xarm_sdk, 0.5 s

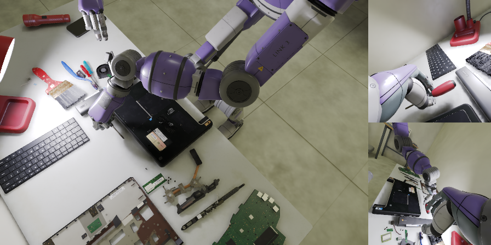R 414 -256 186, 12 23 -97, 45 85 26, 36, tips 15 21 124, 24 73 126, 6 72 125, -10 40 66. L 551 -65 48, 0 0 -100, -99 -13 0, 9, tips 14 -32 125, 24 -56 125, 6 -57 125, -11 -42 56. Base. Camera 655 340 788, -35 -30 -89, -76 65 8
right.set_servo_cartesian([413.5, -255.6, 186.0, 165.2, 0.0, 152.2])
right.set_gripper_position(319)
right.move_thumb(14.9, 21.2, 124.2)
right.move_index(24.0, 72.5, 125.7)
right.move_middle(6.1, 72.0, 125.4)
right.move_ring(-9.9, 40.3, 66.4)
left.set_servo_cartesian([551.0, -65.0, 47.9, 179.7, 0.0, -82.7])
left.set_gripper_position(83)
left.move_thumb(14.5, -32.3, 124.7)
left.move_index(24.1, -56.4, 125.3)
left.move_middle(6.5, -56.9, 125.0)
left.move_ring(-10.7, -41.5, 56.3)
base.move(0.0, 0.0, 0.0)

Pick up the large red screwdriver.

right.set_gripper_position(321)
right.move_thumb(14.6, 21.5, 124.5)
right.move_index(24.1, 72.7, 125.8)
right.move_middle(6.2, 72.2, 125.7)
right.move_ring(-9.9, 40.3, 66.5)
left.set_servo_cartesian([548.9, -61.7, 54.9, 179.3, -3.6, -86.1])
left.set_gripper_position(2)
left.move_thumb(15.6, -43.7, 121.6)
left.move_index(22.9, -51.2, 123.5)
left.move_middle(5.7, -50.6, 122.8)
left.move_ring(-10.7, -40.2, 57.5)
base.move(0.0, 0.2, 0.0)
